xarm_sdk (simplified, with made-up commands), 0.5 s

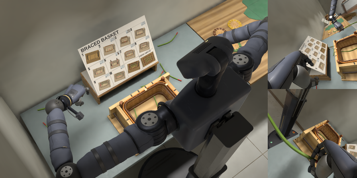R 299 -298 919, 0 0 -100, -29 96 0, 0, tips 17 36 106, 19 54 108, 7 45 63, -10 43 56, -21 38 54. L 439 315 1141, 14 -28 -95, -40 86 -31, 22, tips 15 -21 124, 15 -73 125, 6 -43 74, -10 -41 66, -21 -39 59. Base. Camera -274 554 2410, 42 -30 -86, -59 -81 0
right.set_servo_cartesian([298.7, -298.4, 919.0, 180.0, 0.1, -163.4])
right.set_gripper_position(0)
right.move_thumb(16.9, 36.3, 105.7)
right.move_index(19.0, 54.1, 108.0)
right.move_middle(6.5, 44.6, 62.9)
right.move_ring(-9.9, 42.5, 56.1)
right.move_little(-20.7, 38.2, 54.3)
left.set_servo_cartesian([439.4, 315.4, 1141.5, -161.9, 0.3, -154.8])
left.set_gripper_position(198)
left.move_thumb(14.6, -20.7, 124.1)
left.move_index(15.2, -72.7, 125.2)
left.move_middle(5.9, -43.3, 74.0)
left.move_ring(-9.8, -40.6, 65.9)
left.move_little(-21.0, -39.2, 59.3)
base.move(0.0, 0.0, 0.0)

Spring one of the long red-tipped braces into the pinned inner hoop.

right.set_servo_cartesian([297.7, -225.3, 941.9, 179.5, 0.0, -148.4])
right.move_thumb(19.6, 52.9, 95.8)
right.move_index(22.2, 38.0, 96.3)
right.move_middle(6.5, 44.1, 63.6)
right.move_ring(-10.0, 42.7, 55.6)
right.move_little(-20.1, 38.2, 54.7)
left.set_servo_cartesian([439.3, 315.4, 1141.9, -161.9, 0.3, -154.8])
left.set_gripper_position(199)
left.move_thumb(14.8, -20.7, 124.2)
left.move_index(15.1, -72.3, 125.1)
left.move_middle(5.7, -43.7, 73.7)
left.move_ring(-9.8, -40.7, 65.5)
left.move_little(-21.6, -39.4, 59.4)
base.move(0.2, 0.0, 0.0)
